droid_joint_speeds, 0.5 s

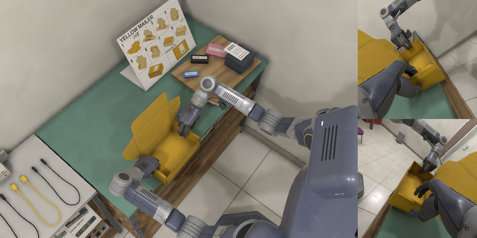R joints 25 45 -36 60 71 -90 -79, 541 -125 862, 1 16 -99, 3 99 16, 40, tips 15 19 124, 24 74 126, 6 74 125, -10 40 66, -22 39 59. L joints 5 38 3 57 48 -95 -90, 544 105 830, 5 -21 -98, -5 97 -22, 5, tips 14 -38 122, 23 -58 125, 6 -58 125, -10 -43 56, -22 -41 51. Torso joints 590. Base. Camera 148 424 2039, 33 -41 -85, -78 -63 0

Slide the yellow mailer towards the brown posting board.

[-0.01, -0.07, 0.03, -0.18, 0.04, 0.09, -0.21, 0.74, 0.000, 0.015, 0.000, 0.001, -0.019, 0.000, 0.000, -0.013, -0.001, 0.000, 0.000, 0.000, 0.000, 0.000, 0.000, 0.00, 0.00, 0.00, 0.00, 0.00, 0.00, 0.00, 1.00, 0.000, 0.000, 0.000, 0.000, 0.000, 0.000, 0.000, 0.000, 0.000, 0.000, 0.000, 0.000, 0.000, 0.000, 0.000, 0.000, 0.000, 0.000, 0.000]
